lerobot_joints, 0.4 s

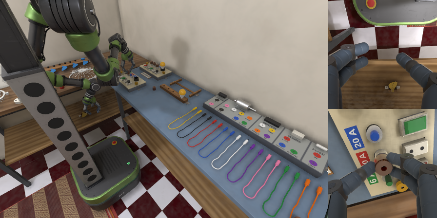R joints -54 25 88 -31 -94 -123, 444 197 876, -10 2 -99, -98 17 10, 15, tips 0 -17 144, 12 14 146, -12 16 146. L joints -7 -39 104 0 -104 0, 104 220 619, 0 0 -100, -99 12 0, 40, tips 0 29 145, 12 -28 147, -12 -28 146. Torso joints 596. Base. Camera -31 -824 1413, 48 59 -65, 77 -64 0
{"right_j1.pos": -54.3, "right_j2.pos": 24.5, "right_j3.pos": 87.7, "right_j4.pos": -30.9, "right_j5.pos": -94.3, "right_j6.pos": -122.9, "right_grip.pos": 12, "right_thumb_x.pos": 0.0, "right_thumb_y.pos": -16.8, "right_thumb_z.pos": 143.7, "right_index_x.pos": 11.5, "right_index_y.pos": 14.4, "right_index_z.pos": 146.0, "right_middle_x.pos": -11.5, "right_middle_y.pos": 15.8, "right_middle_z.pos": 146.0, "left_j1.pos": -6.6, "left_j2.pos": -39.0, "left_j3.pos": 103.7, "left_j4.pos": -0.1, "left_j5.pos": -104.2, "left_j6.pos": -0.3, "left_grip.pos": 32, "left_thumb_x.pos": 0.0, "left_thumb_y.pos": 29.2, "left_thumb_z.pos": 145.3, "left_index_x.pos": 11.5, "left_index_y.pos": -27.7, "left_index_z.pos": 146.7, "left_middle_x.pos": -11.5, "left_middle_y.pos": -28.4, "left_middle_z.pos": 146.4, "t1.pos": 596.4, "forward.pos": 0.0, "left.pos": 0.0, "turn_left.pos": 0.0}

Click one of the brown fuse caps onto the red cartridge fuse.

{"right_j1.pos": -54.2, "right_j2.pos": 23.7, "right_j3.pos": 84.5, "right_j4.pos": -30.7, "right_j5.pos": -90.8, "right_j6.pos": -120.9, "right_grip.pos": 0, "right_thumb_x.pos": 0.0, "right_thumb_y.pos": 14.0, "right_thumb_z.pos": 126.8, "right_index_x.pos": 11.5, "right_index_y.pos": -12.3, "right_index_z.pos": 133.1, "right_middle_x.pos": -11.5, "right_middle_y.pos": -11.9, "right_middle_z.pos": 132.1, "left_j1.pos": -6.2, "left_j2.pos": -38.9, "left_j3.pos": 103.6, "left_j4.pos": -0.4, "left_j5.pos": -104.3, "left_j6.pos": -0.7, "left_grip.pos": 32, "left_thumb_x.pos": 0.0, "left_thumb_y.pos": 29.4, "left_thumb_z.pos": 145.1, "left_index_x.pos": 11.5, "left_index_y.pos": -27.5, "left_index_z.pos": 146.8, "left_middle_x.pos": -11.5, "left_middle_y.pos": -28.4, "left_middle_z.pos": 146.3, "t1.pos": 596.2, "forward.pos": 0.1, "left.pos": 0.1, "turn_left.pos": 0.0}
